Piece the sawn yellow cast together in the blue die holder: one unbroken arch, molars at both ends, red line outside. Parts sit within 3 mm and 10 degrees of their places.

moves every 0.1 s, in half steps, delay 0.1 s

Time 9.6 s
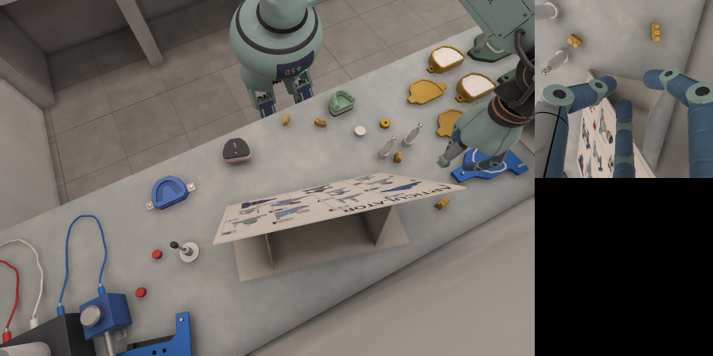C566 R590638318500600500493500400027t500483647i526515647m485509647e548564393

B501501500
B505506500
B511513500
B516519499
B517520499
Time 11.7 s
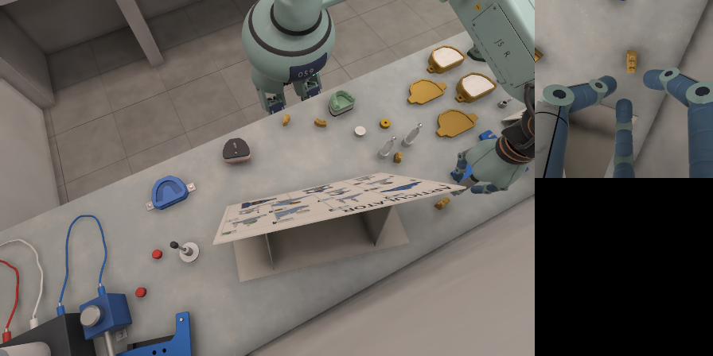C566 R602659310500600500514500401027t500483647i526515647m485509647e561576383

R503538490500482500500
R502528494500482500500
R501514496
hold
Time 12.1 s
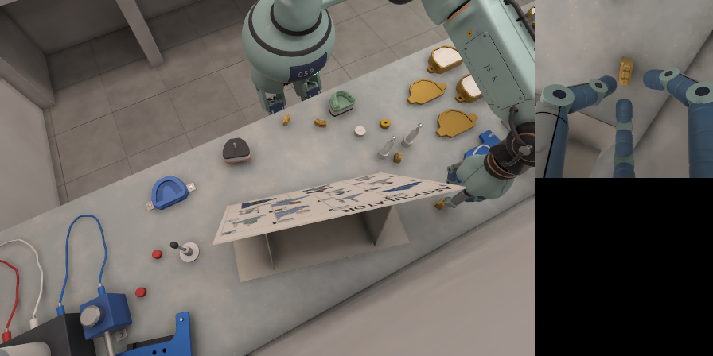C566 R602666308500600501527501404027t500483647i526515647m485509647e562581381

hold
hold
hold
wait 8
R497506503498522499500
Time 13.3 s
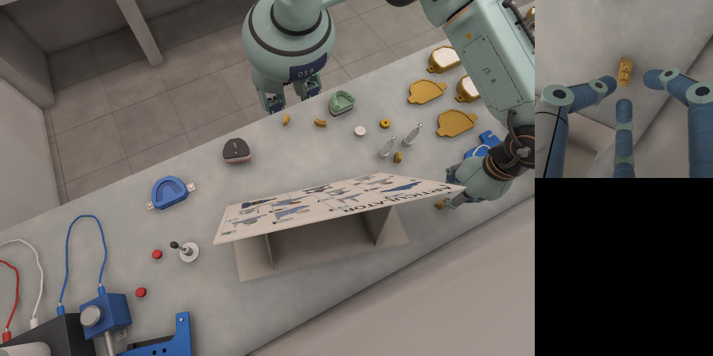C566 R602666307500600500527500404027t500483647i526515647m485509647e562581381

R495510506498546499500
R494512508500554500500
R495514506500554500500
R496516505500554500500
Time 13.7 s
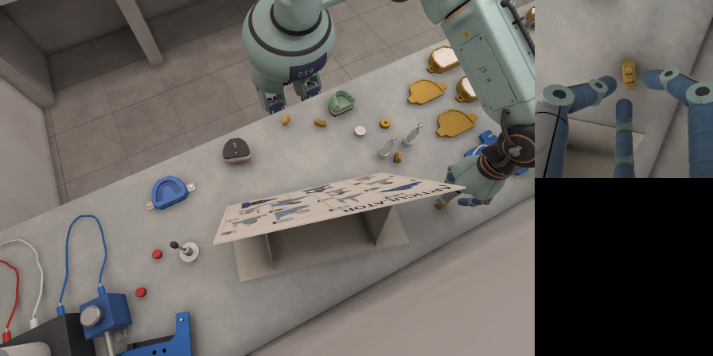C566 R601669309500600500490500401027t500483647i526515647m485509647e562579382

R497518503500552500500
R499522502501540498500
R501526498500526500500
R501526498500514500500
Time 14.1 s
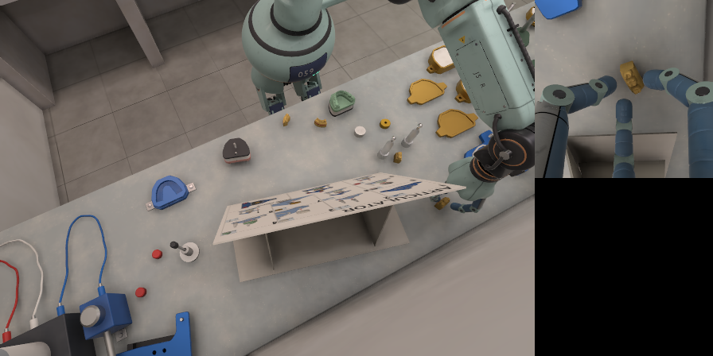C566 R601674309500600500460500409027t500483647i526515647m485509647e562581381

R501522498
R501512498
hold
R500500500
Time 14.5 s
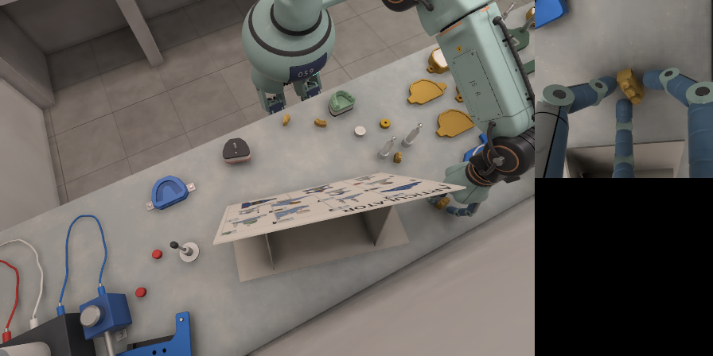C566 R601677309500600500458500409027t500483647i526515647m485509647e563582380

hold
Rt500503500i493496500m505497500
Ri493496501
Ri493496500
Ri493496500
Ri492495499
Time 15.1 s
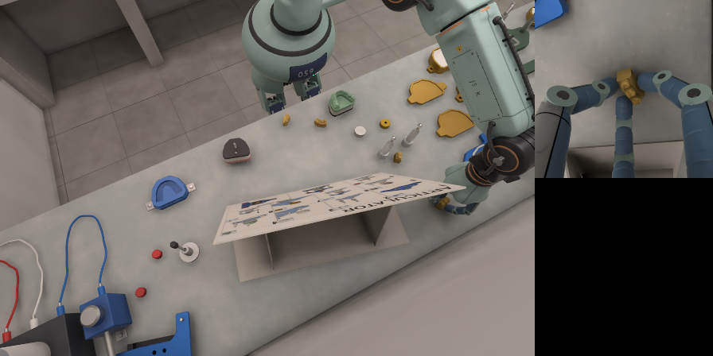C566 R601677309500600500458500409017t500486647i520512648m489506647e562582380

Ri490494497m502499499
Rt500502499i489493495m504499498
Rt500503499i487492494m505500498
Rt500504498i487492494m507501498
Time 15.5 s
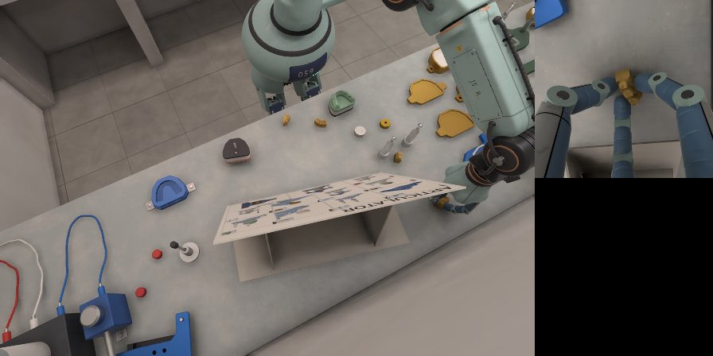C566 R601677309500600500458500409016t500485647i517510648m488505647e562582380

Rt500505498m508502498
Rt500506497m510503497
hold
hold
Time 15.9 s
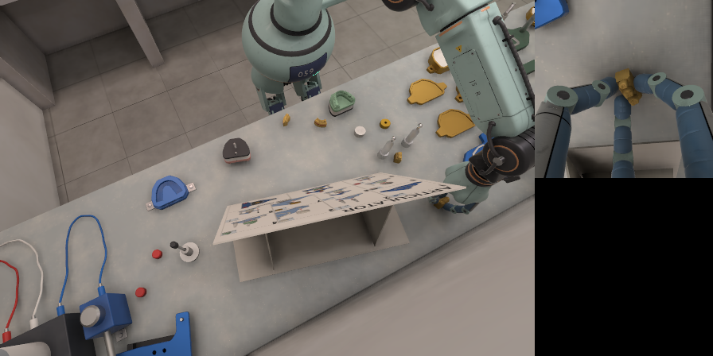C566 R601677309500600500458500409015t500486647i517510648m489506647e562582380

R500496500
R500490500
R500484500
R500478500
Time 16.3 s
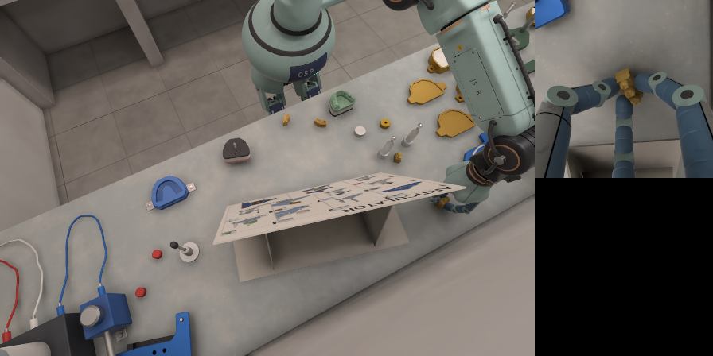C566 R601675309500600500458500409015t500487646i518510648m490506647e562581381

R500474500
R500474500
R500484500
R500494500
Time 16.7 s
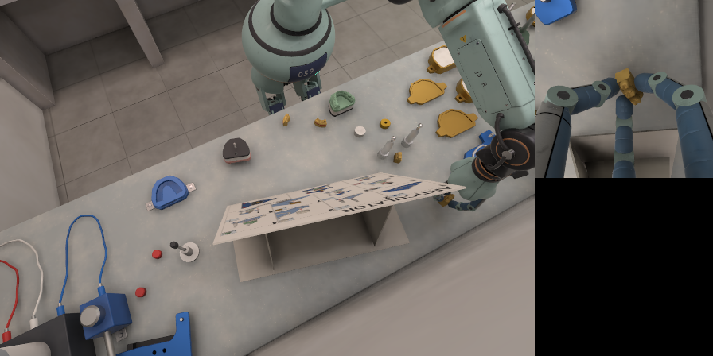C566 R601670309500600500458500409015t500487646i518510648m490506647e562579382

hold
hold
R500478500
R500454500500498500500
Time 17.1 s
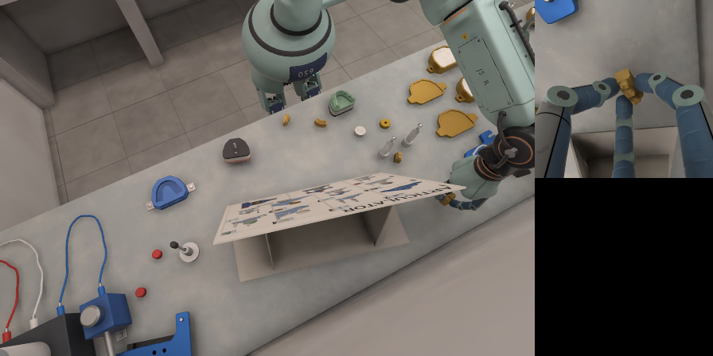C566 R601668309500600500458500409015t500487646i518510648m490506647e562578382

R499434502500494500500
R495422506500488500500
R486410514500486500500
R471404526500484500500
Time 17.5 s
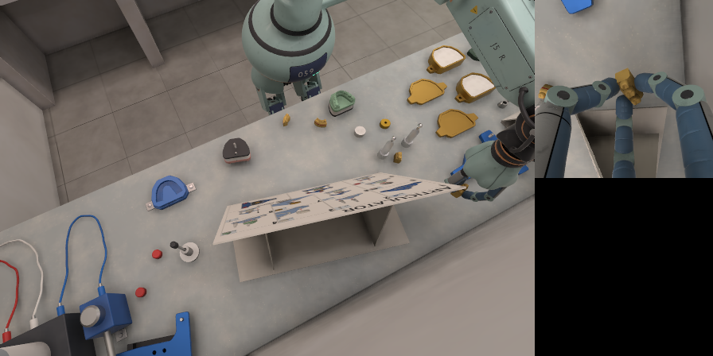C566 R600651310500600500465500406015t500487646i518510648m490506647e559570386

R448414545500484500500
R428434563500484500500
R413464573499486502500
R401492574499486502500
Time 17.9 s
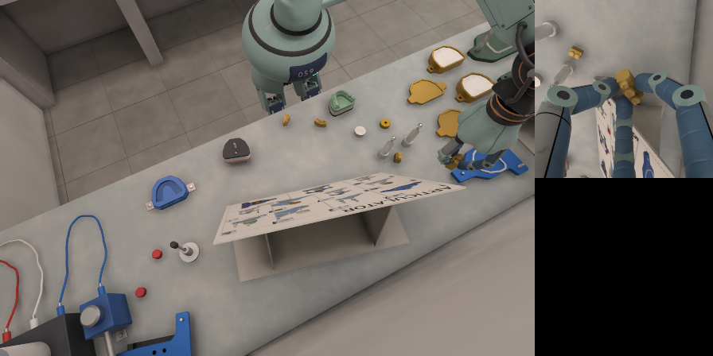C566 R582637325501600498478498403015t500487646i518510648m490507647e549549399

R390508560502484501500
R382512541502484501500
R376514523502484501500
R372514515502484501500
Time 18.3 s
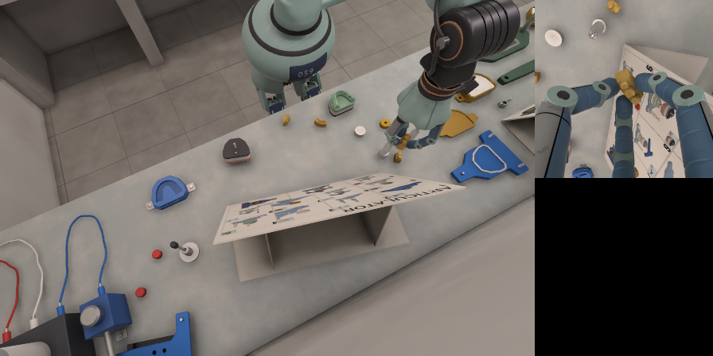C566 R560639332501600498488498401015t500487646i518510648m490507647e537539409

R374514506500486500500
R373516501499486502500
R374514496500484503500
R374514491500484503500
